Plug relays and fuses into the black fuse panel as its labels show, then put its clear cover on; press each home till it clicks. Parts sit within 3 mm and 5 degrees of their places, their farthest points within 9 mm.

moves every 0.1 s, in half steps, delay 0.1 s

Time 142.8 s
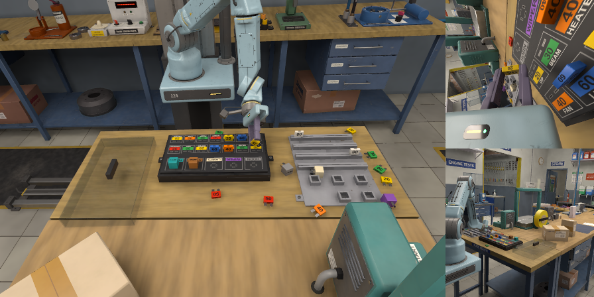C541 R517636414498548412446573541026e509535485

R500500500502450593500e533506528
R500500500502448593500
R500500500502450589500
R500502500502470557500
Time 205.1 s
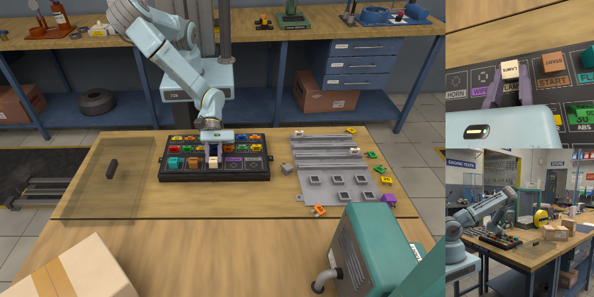C541 R482641397498556417400501502027e432550453

R498502498
R498500500
hold
hold
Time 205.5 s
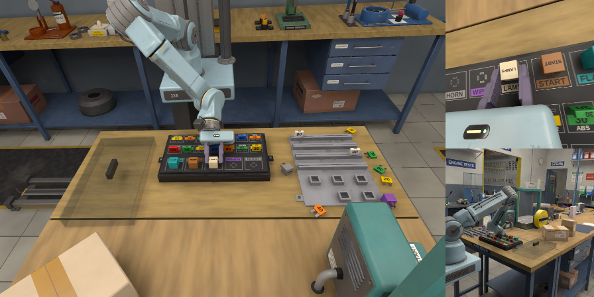C541 R482641397498557418400500502030e432550453

hold
R500476500
R500452500
R498440502
R498444500
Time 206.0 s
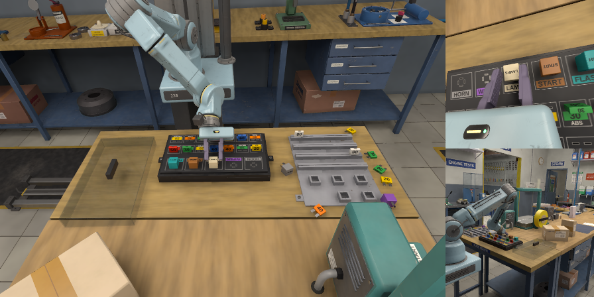C541 R482634397498557418400500502030e432542457

R500466500
hold
hold
R500500500
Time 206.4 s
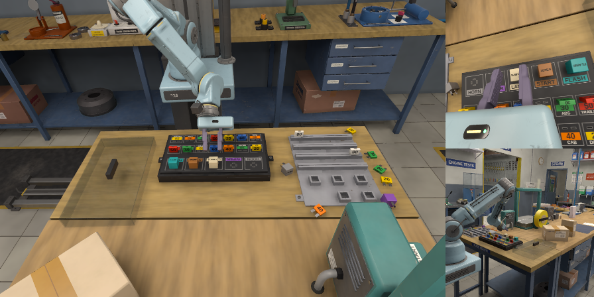C541 R482628397498557418400500502030e432539459

hold
B500502500
B501509500
B501520500
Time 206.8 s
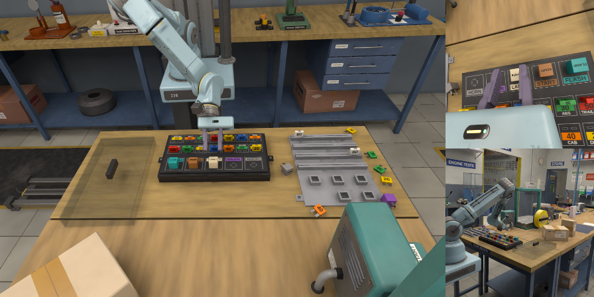C541 R482628397498557418400500502030e432539460

B500531500
B501540500
B502547499
B502553499
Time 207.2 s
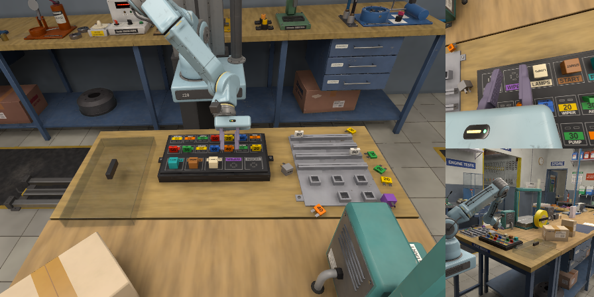C541 R497628397498557418400500502030e445539459

B502559499
B502563500
B501564500
B501564499
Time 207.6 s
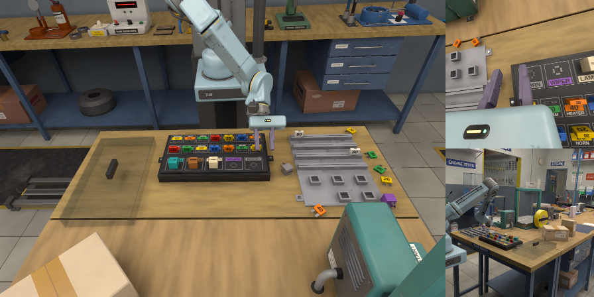C541 R527628396498557418400500502030e477539459

B502563499
B502560500
B502554500
B501548499
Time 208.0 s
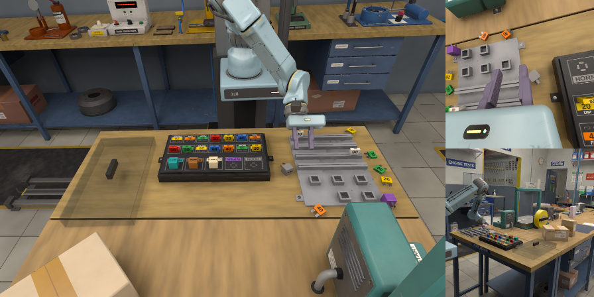C541 R553628396498557418400500503031e504539458

B501541499
B501533500
B500522500
B501512500
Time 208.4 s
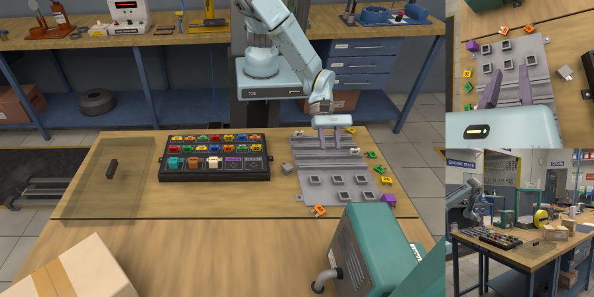C541 R568628396498557418400500503031e518539458

hold
hold
hold
hold
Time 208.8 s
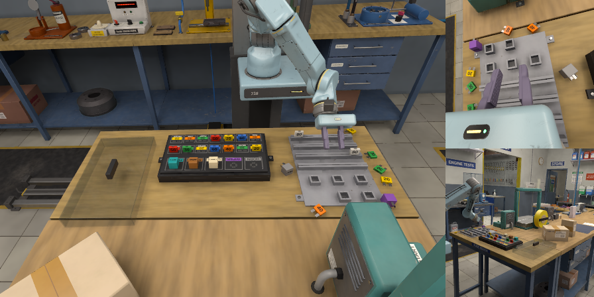C541 R568628395498557418400500503030e519539458

hold
R500500500
hold
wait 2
R500486500
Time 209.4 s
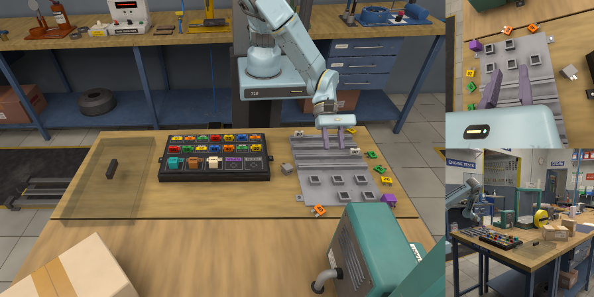C541 R569628395498557418400500503030e519539458

R498476500500498498500
R492480499507490491500
R484492498514480483503
R472500497516474480500
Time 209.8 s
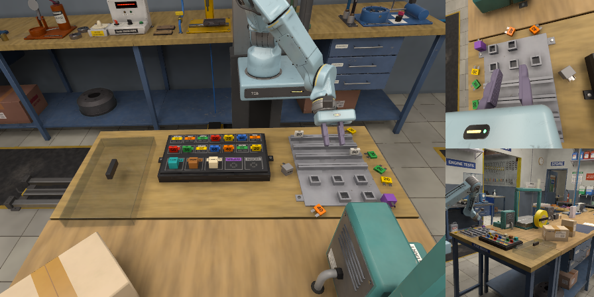C541 R567624395508561421400507495032e512535462

R466506498516472480500
R462510498522474484500
R464510496525476489500
R470508497526478497500
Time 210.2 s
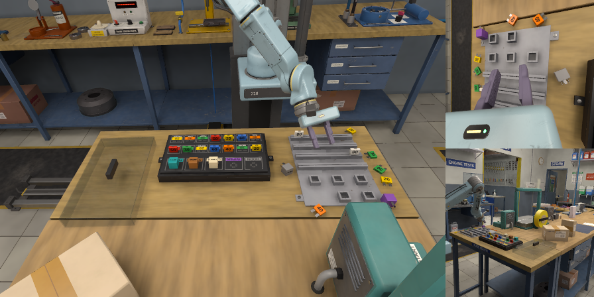C541 R559626395529570435404520479033e500535467

R472510499526482503500
R478508500524486505500
R482506498522490504500
R482506498521492506500
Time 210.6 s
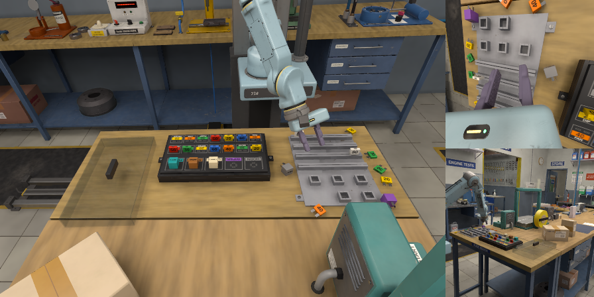C541 R554628394534581452407522471033e515526469

R484506498521492510500e581486493
R478510500527490515500e576500488
R474514499530490517500e576510482
R478512500530490519500e569518477
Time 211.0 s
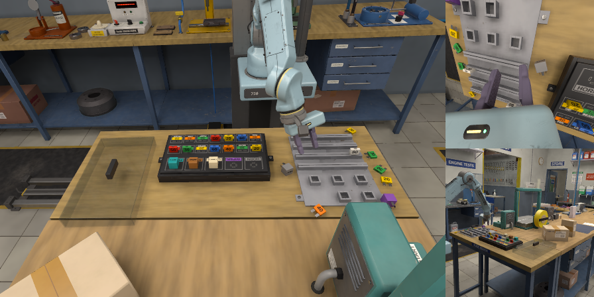C541 R550630394529591471407519468034e532526466

R478512500532490519500
R478516500532492521500
R480516498532492521500
R484514498530492519500
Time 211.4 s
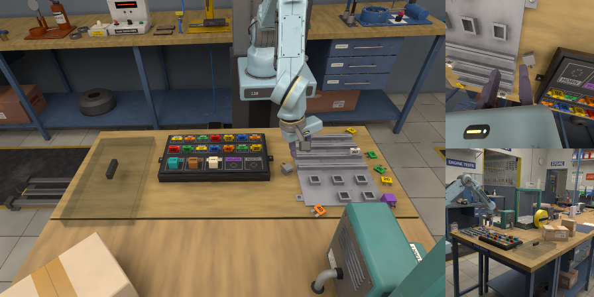C541 R545633394515599495407512465034e543533460

R484516498530492521500
R488518501532492521500
R490516499532492521500
R488516499530492519500
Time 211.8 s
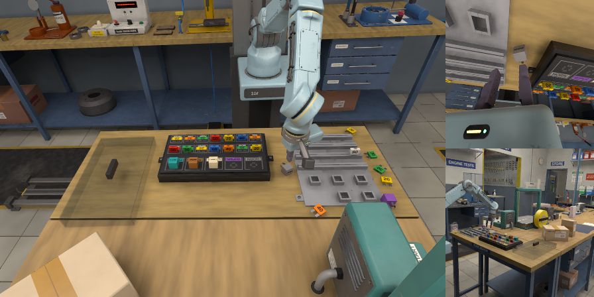C541 R542636393499598519408506462034e550544453

R492518501530492519500
R494520501530492521500
R496520500532492521500
R496522500532494519500
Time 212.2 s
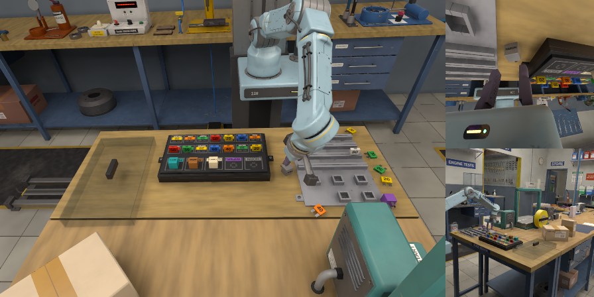C541 R540640393482590540410502457034e554560446

R498524500526496517500
R500514502515498510500
hold
hold
